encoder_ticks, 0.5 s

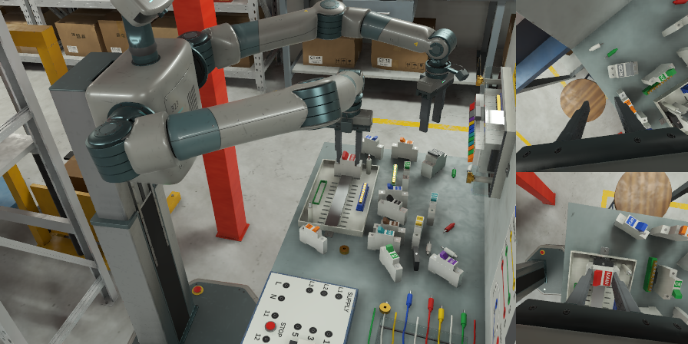R joints 97 -19 -112 72 -76 68 3, 513 252 66, 0 1 -100, 100 -9 0, 44. L joints 92 40 -99 62 -85 83 -12, 748 403 111, 0 0 -100, -55 -84 0, 60. Torso joints 769. Base. Camera 623 -989 977, -25 76 -61, 97 24 -9
3153,1827,772,2872,1185,2826,2083,44,3094,2504,916,2748,1081,2996,1911,60,769,0,0,2048

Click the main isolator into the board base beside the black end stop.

3155,1826,771,2871,1188,2827,2082,55,3090,2512,926,2796,1075,2964,1951,60,769,0,0,2048
